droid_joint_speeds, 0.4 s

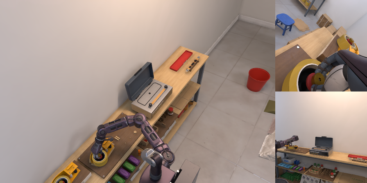R joints 104 28 -104 84 130 -58 -50, 506 2 865, 0 -1 -100, -7 100 -1, 20, tips 12 20 104, 20 52 105, 5 54 105, -8 34 51, -17 33 46. Torso joints 492. Base. Camera -246 536 2390, 41 -56 -72, -82 -56 -3

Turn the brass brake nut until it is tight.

[0.84, -0.19, -1.07, 0.73, -0.89, 1.19, 2.56, 0.94, 0.002, 0.011, -0.005, 0.000, -0.003, -0.002, 0.000, -0.005, -0.003, 0.000, 0.000, -0.006, 0.000, 0.000, -0.002, 0.000, 0.000, 0.000, 0.000]
